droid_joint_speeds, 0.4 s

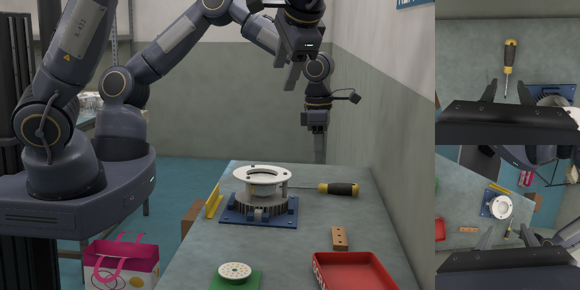R joints -16 34 -14 61 21 98 162, 506 -107 333, -23 52 -82, -33 75 57, 56. L joints -8 49 -4 73 -20 58 9, 591 173 102, 6 -1 -100, -11 -99 0, 44. Torso joints 505. Base. Camera 543 -1013 415, -17 95 -24, 98 18 0

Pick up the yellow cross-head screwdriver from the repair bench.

[0.00, 0.00, 0.00, 0.00, 0.00, 0.00, 0.00, 0.49, 0.07, 0.27, -0.03, 0.00, -0.03, -0.28, 0.00, 0.60, 0.000, 0.000, 0.000, 0.000]
